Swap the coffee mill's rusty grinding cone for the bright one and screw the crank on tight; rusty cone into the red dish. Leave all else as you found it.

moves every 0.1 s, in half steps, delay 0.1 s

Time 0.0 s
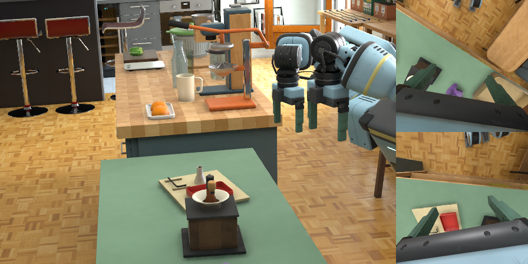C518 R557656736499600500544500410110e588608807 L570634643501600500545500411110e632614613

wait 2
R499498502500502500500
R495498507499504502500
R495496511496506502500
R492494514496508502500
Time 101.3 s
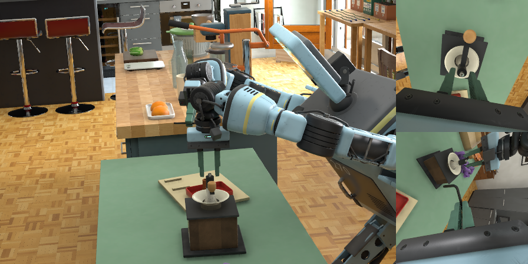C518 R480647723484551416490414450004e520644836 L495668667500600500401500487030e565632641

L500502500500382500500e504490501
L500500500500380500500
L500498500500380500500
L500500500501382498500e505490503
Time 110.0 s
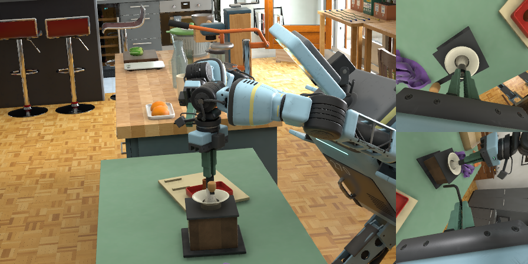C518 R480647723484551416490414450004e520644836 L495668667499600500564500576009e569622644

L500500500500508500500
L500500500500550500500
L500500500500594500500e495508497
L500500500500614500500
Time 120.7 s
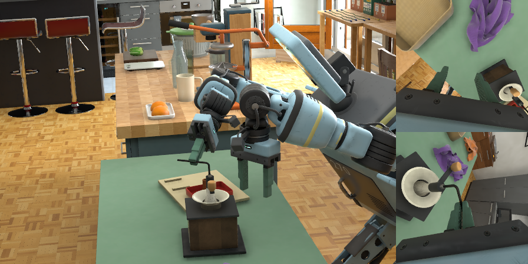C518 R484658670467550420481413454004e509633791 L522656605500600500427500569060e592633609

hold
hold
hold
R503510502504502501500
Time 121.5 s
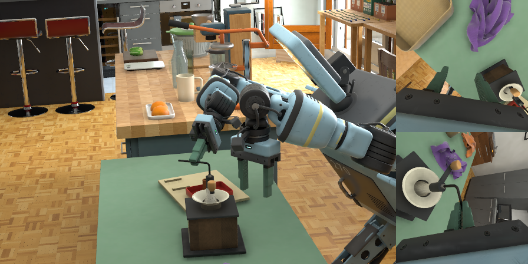C518 R484659671461549422477413456004e509633791 L522656605500600499428500569060e593633609

R505508506504520501500e495514487
R505508506503520500500e496510488
R507508507503520500500e496512485
R508508506503522500500e495516479
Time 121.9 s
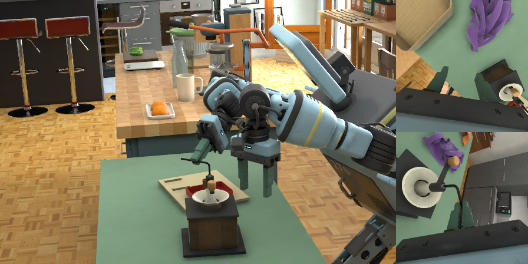C518 R485659673449549429471413460004e508634789 L522656605500600499428500569060e592633609

R508508506503524500500e495518472
R510508507503526500500e497516466
R511504508501530498500e499516460
R513502509501532498500e500516458
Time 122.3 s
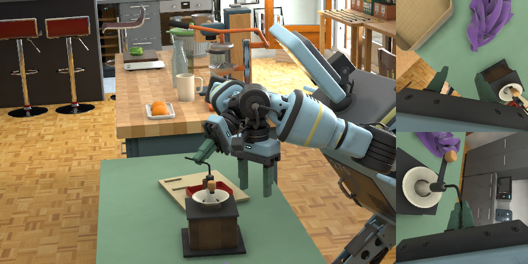C518 R486659675436550441464413466004e508638784 L522656605500600499428500569060e593632609

R513502509501534498500e502518452
R514502508501534498500e506512446
R514502505501532498500e504532442
R514502505501532498500e504556435 Le500500500
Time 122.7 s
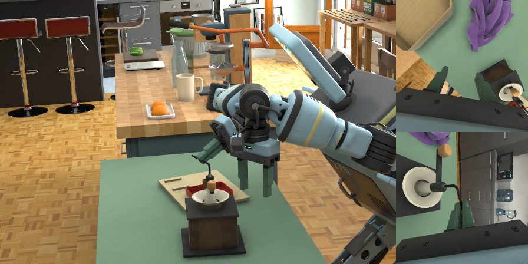C518 R489659677424550459456413476004e508641773 L522656605500600499428500569060e593632609

R515502506501532498500e507564434
R514504505501528498500e511552442
R512504504500522497500e513532453
R509504501500512497500e508516474
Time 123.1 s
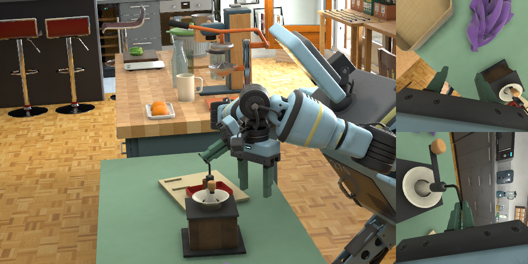C518 R491659678416550478452413487004e510653758 L522656605500600499428500569060e593632609

Re504510488
R504504501501500498500 L500498500
hold
R503502500501498498500
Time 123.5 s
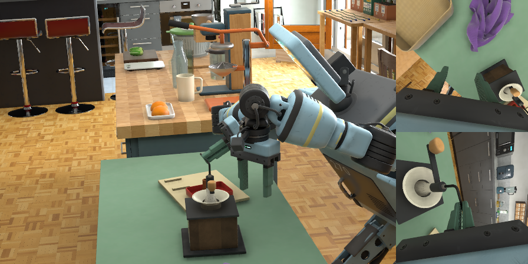C518 R491659678416550480452413489004e510654757 L522656605500600499428500569060e592632609

R501502498501492498500
R498502496501484498500
R498498496501482498500
R498494496501484498500
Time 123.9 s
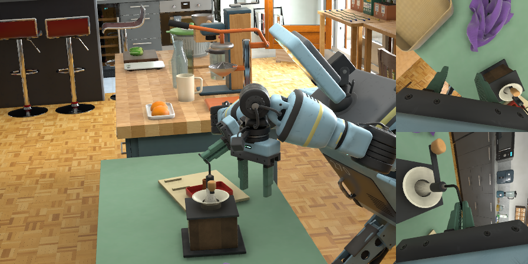C518 R491659678417550474452413485004e510655759 L522656605500600499428500569060e592632609

R500484497
R499478504500498497500e499484509
R488480528504500488500e494484523
R473486559510500475500e487490542
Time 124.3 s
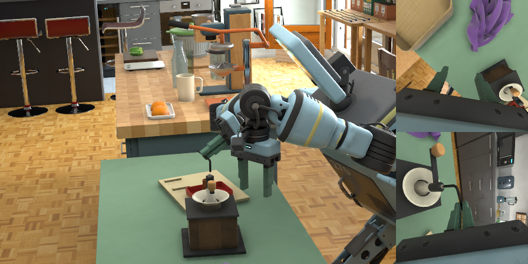C518 R490656678420552470451415482004e509654762 L522656605500600499428500569060e593632609

R462496586514500466500e483500559
R459504601517500458500e483500569
R459516603518500454500e487490574
R460524602518500454500e492478577
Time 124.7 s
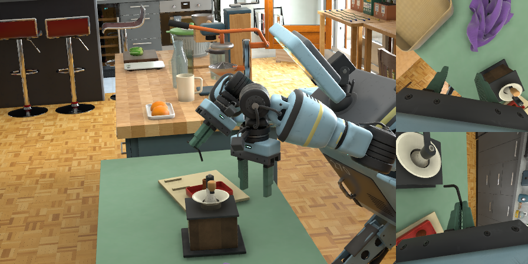C518 R482656698438575477430434473004e505653774 L522656605500600499428500569060e593632609

R461538600518500457500e497470581
R464552597518500457500e501472579 Le502500501
R466558593517502455500e506474568 Le502500501
R467562592518502454500e508476552
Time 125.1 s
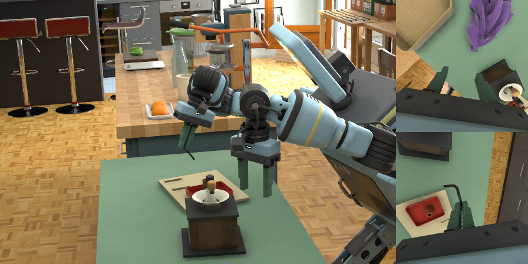C518 R474666719466593488413464466004e505648792 L522656605500600499428500569060e593632609

R468562590518500454500e509482543
R468564590517500455500e503496524
R469564589517500455500e500504510
R469568586517500455500e497506493
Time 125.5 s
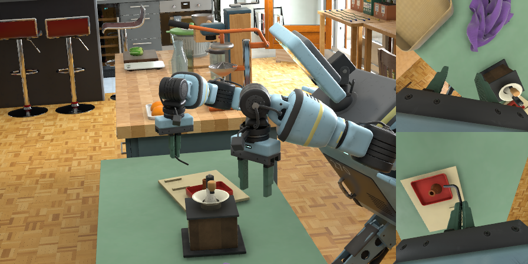C518 R467680739501600501406501465004e506645801 L522656605500600499428500569060e593632609

R470566584518500457500e498506479
R472564581517500458500e493514461
R478550563513500468500e493516458
R485536546511500478500e493516461
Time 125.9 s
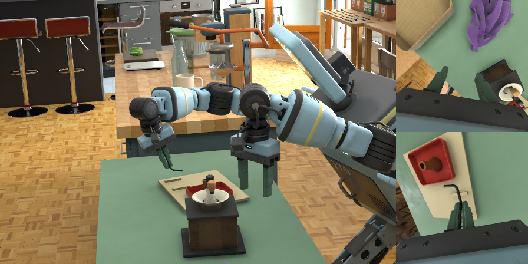C518 R461694757533594513412535467004e505647797 L522656605500600499428500569060e593632609

R490530535508500481500e498520462
R491532533507500483500e497516456
R498532528505498489500e499504477
R509536519503500495500e499504512
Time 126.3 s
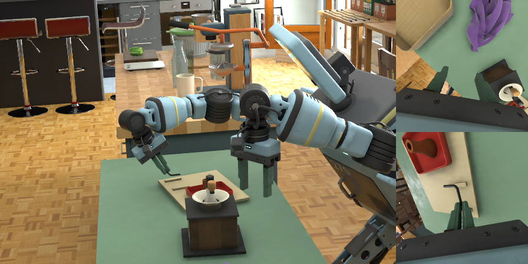C518 R459701765545587518418549469004e504651788 L522656605500600499428500569060e593632609

R512528511501500498500
R507514505
hold
hold
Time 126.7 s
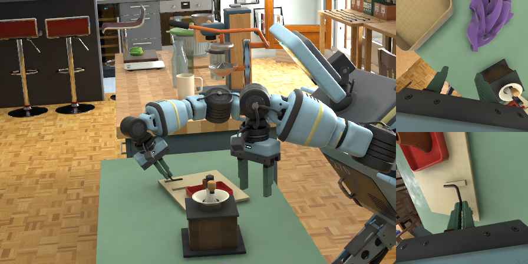C518 R461706767547587519419550469004e504651791 L522656605500600499428500569060e593632609

R504508501
R509518504
R513526506
R515526506
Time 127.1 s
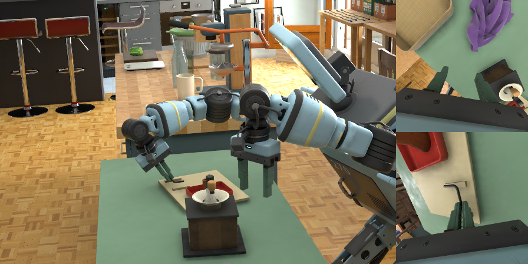C518 R462708768546587519419550469004e504651793 L522656605500600499428500569060e593632609

R511520505
R506512502
hold
hold
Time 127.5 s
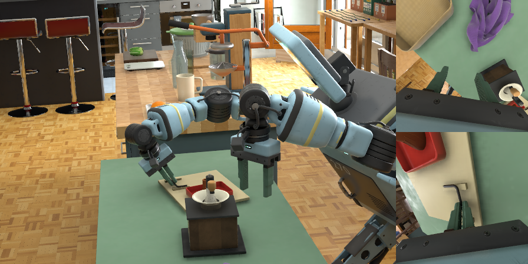C518 R464712769546587519419550469004e504652797 L522656605500600499428500569060e593632609

hold
R500500500498500499510
R500500500498500499509
hold
hold
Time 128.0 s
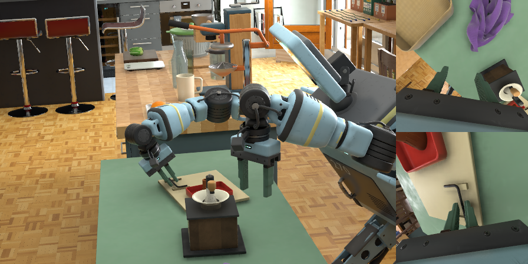C518 R464712769547586518419550469013e504652797 L522656605500600499428500569060e593632609

R497500500
R496494499
R489480495
R481462492
